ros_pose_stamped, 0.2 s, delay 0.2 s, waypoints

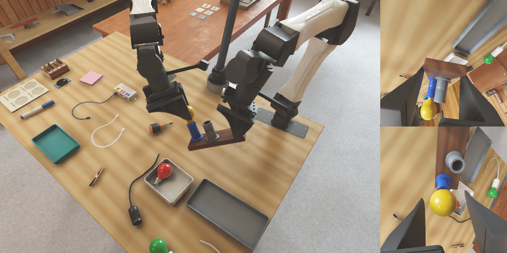R 342 74 191, 16 48 -86, 72 55 43, 72. L 310 223 162, 41 -24 -88, 89 33 33, 63. Camera 733 351 696, -53 -37 -77, -54 84 -3
right_pose: {position: {x: 0.3418, y: 0.0739, z: 0.1906}, orientation: {x: -0.400, y: -0.878, z: -0.259, w: 0.030}}
right_gripper: {position: 0.0718}
left_pose: {position: {x: 0.3100, y: 0.2232, z: 0.1621}, orientation: {x: 0.580, y: 0.776, z: 0.026, w: 0.246}}
left_gripper: {position: 0.0634}

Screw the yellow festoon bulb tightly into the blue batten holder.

right_pose: {position: {x: 0.3421, y: 0.0751, z: 0.1923}, orientation: {x: -0.199, y: -0.943, z: -0.264, w: -0.029}}
left_pose: {position: {x: 0.3101, y: 0.2230, z: 0.1621}, orientation: {x: 0.581, y: 0.776, z: 0.026, w: 0.245}}
left_gripper: {position: 0.0534}
